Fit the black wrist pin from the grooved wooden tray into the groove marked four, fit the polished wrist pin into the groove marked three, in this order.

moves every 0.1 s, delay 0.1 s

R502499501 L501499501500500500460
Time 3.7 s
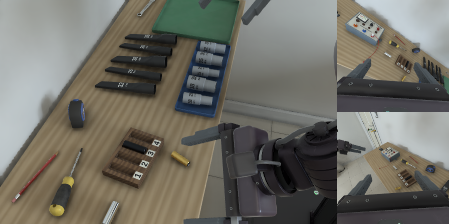C547 R528591411437546437435513574110e587594518 L508609320430566528498460592110e625580277

L500503506499501500460
R501499501 L497510514498502500460
L493518524497503500500
L490524531496504500460
L488527537495505501460
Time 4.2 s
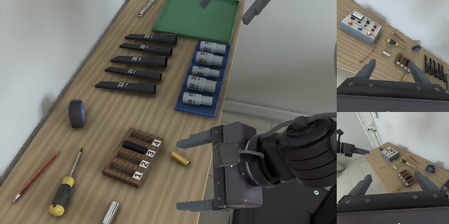C547 R528591411437546437435513575110e587594518 L505615328432567528502463593081e620579276

L487529539494506501463
L488530540493507501500
L488530540493507501500
L488530539493507501500
L488529540492508502500
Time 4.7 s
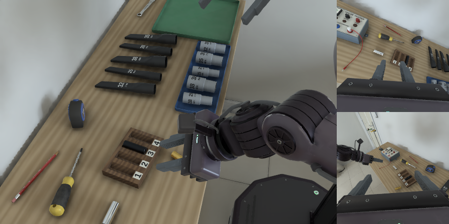C547 R528591411437546437435513575110e586594518 L497632349434570528514474596036e595577273

L487529540492508502500
L487530540493508502500
L488530540493508502500
L488530539493507503500e453514527
L488528537494506503500e458513529
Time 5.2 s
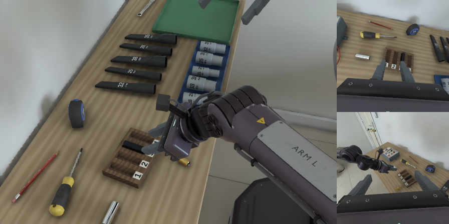C547 R528591411437546437435513575110e586594518 L489650372437572528529489595036e565583281

L489526535495506502500
L491525529496505502500
L491523523496504502500
L492519516
L494516510499502501500
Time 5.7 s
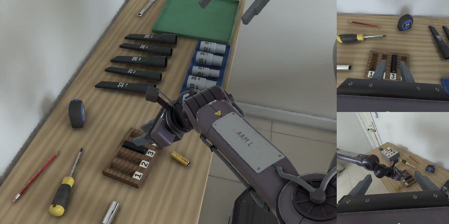C547 R528591411437546437435513575110e586594518 L482664388437572527538499592036e547591295

L497510505499502501500
L500504501
hold
hold
hold
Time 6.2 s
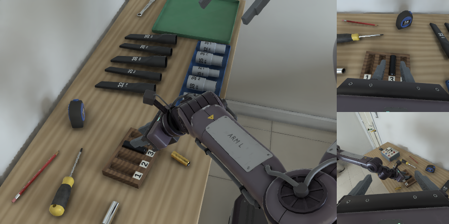C547 R528591411437546437435513574110e586594518 L481669390436572528540500592036e544593298

hold
hold
L502498501
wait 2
L500500500
L496508503
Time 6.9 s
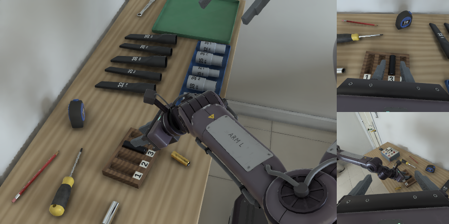C547 R528591411437546437435513575110e586594518 L481668390436572528540500592036e544593298

L492517506
L492519505
L494517503
L498512502
L500508501
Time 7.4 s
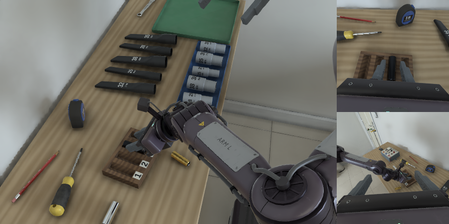C547 R528591411437546437435513575110e586594518 L477677392437572527540500592036e542596302

L501504500
hold
hold
L501499500500500500464
hold
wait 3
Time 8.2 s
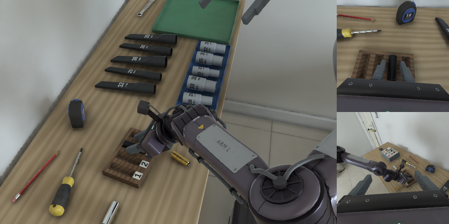C547 R528591411437546437435513574110e586594518 L477679392437572528540500592036e542597303

hold
hold
hold
L502488502
L503479505
L507481513e493494508
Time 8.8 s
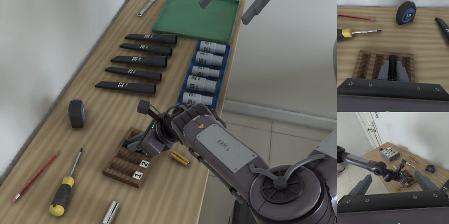C547 R528591411437546437435513575110e586594518 L477677392437572528540500592019e542597303

L510488520
L509497519
L506505513
L504505506
hold
